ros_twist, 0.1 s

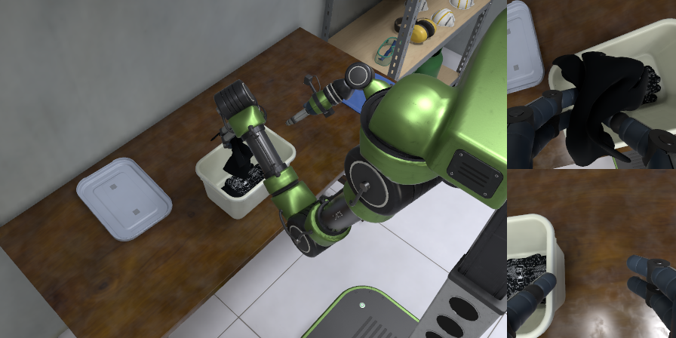R 547 -150 200, 57 4 -82, -1 -100 -5, 69, tips 0 -44 146, 12 42 147, -12 43 146. L 575 92 258, 37 5 -93, -39 -90 -20, 13, tips 0 12 143, 12 -18 148, -12 -19 146. Camera -101 737 1303, 43 -45 -78, -72 -69 1

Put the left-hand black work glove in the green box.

right_twist: {linear: {x: 0.000, y: 0.000, z: 0.000}, angular: {x: 0.00, y: 0.00, z: 0.00}}
right_gripper: {position: 0.070}
right_thumb: {thumb_x: 0.000, thumb_y: 0.000, thumb_z: 0.000}
right_index: {index_x: 0.000, index_y: 0.000, index_z: 0.000}
right_middle: {middle_x: 0.000, middle_y: 0.000, middle_z: 0.000}
left_twist: {linear: {x: 0.002, y: -0.069, z: -0.030}, angular: {x: -0.03, y: 0.11, z: -0.01}}
left_gripper: {position: 0.000}
left_thumb: {thumb_x: 0.000, thumb_y: 0.000, thumb_z: 0.000}
left_index: {index_x: 0.000, index_y: 0.000, index_z: 0.000}
left_middle: {middle_x: 0.000, middle_y: 0.000, middle_z: 0.000}
